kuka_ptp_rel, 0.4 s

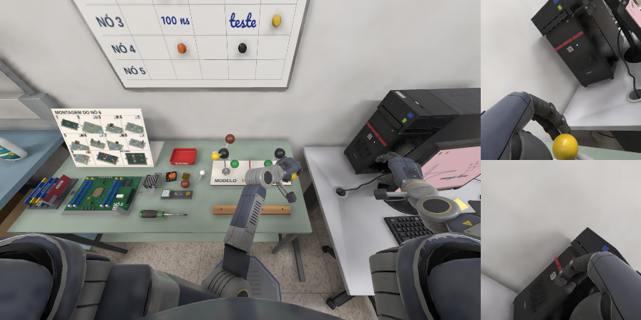R joints 107 92 -125 106 -46 -21 129, 433 -518 1023, 51 -23 -83, 83 -14 54, 53, tips 15 13 124, 24 81 125, 6 81 125, -10 41 66, -21 39 59. L joints 96 -37 -114 80 7 -48 -45, 460 -221 939, 22 -34 -92, -57 72 -40, 27, tips 15 -25 124, 24 -67 125, 7 -67 125, -10 -43 55, -22 -42 51. Torso joints 659. Base. Head 0 53. Camera 106 -3 1512, 61 0 -80, 0 -100 0

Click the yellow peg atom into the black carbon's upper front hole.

R: PTP_REL {A1 0.02, A2 0.22, A3 0.07, A4 0.12, A5 0.16, A6 0.03, A7 0.03}
R: GRIP(52.5)
L: PTP_REL {A1 2.18, A2 -4.57, A3 1.59, A4 -0.34, A5 -0.53, A6 -6.40, A7 -20.27}
L: GRIP(12.8)
SET_torso({t1 -1.1})
